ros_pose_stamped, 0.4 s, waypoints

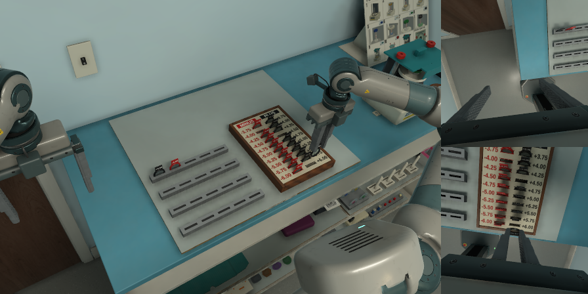R 469 -399 131, 0 0 -100, -1 -100 0, 23. L 501 317 328, 0 0 -100, 0 -100 0, 128. Base. Camera 21 271 917, 55 -38 -74, -52 -85 5
right_pose: {position: {x: 0.4692, y: -0.3990, z: 0.1312}, orientation: {x: -1.000, y: 0.007, z: 0.000, w: 0.001}}
right_gripper: {position: 0.0228}
left_pose: {position: {x: 0.5014, y: 0.3174, z: 0.3280}, orientation: {x: -1.000, y: -0.001, z: 0.001, w: 0.000}}
left_gripper: {position: 0.1280}
base: {forward: 0.0000, left: 0.0000, turn_left: 0.000}

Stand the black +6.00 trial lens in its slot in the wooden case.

right_pose: {position: {x: 0.4686, y: -0.4000, z: 0.1131}, orientation: {x: -1.000, y: 0.007, z: 0.000, w: 0.000}}
right_gripper: {position: 0.0000}
left_pose: {position: {x: 0.5013, y: 0.3177, z: 0.3279}, orientation: {x: -1.000, y: -0.001, z: 0.001, w: 0.000}}
base: {forward: -0.0001, left: 0.0000, turn_left: 0.000}
